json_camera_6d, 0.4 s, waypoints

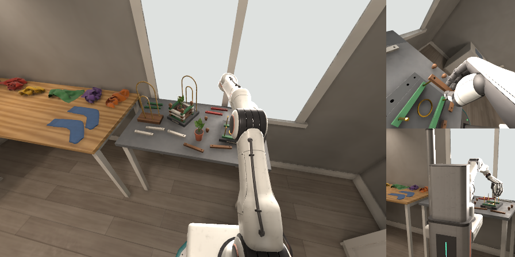R 326 -34 964, 2 81 58, 97 11 -19, 12, tips 21 50 176, 30 84 178, 5 83 178, -18 78 172, -39 81 155. Base. Camera 791, 0 -71 -70
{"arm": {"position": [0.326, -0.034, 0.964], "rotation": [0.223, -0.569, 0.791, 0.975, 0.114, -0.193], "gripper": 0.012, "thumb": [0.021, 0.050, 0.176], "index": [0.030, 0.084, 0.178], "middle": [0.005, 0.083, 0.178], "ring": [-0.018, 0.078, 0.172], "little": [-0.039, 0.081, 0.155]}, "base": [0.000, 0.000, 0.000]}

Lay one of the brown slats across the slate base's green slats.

{"arm": {"position": [0.325, -0.018, 0.979], "rotation": [0.223, -0.577, 0.786, 0.975, 0.115, -0.193], "gripper": 0.000, "thumb": [0.023, 0.069, 0.170], "index": [0.029, 0.071, 0.174], "middle": [0.006, 0.076, 0.175], "ring": [-0.018, 0.077, 0.172], "little": [-0.039, 0.081, 0.155]}, "base": [0.000, 0.000, 0.000]}
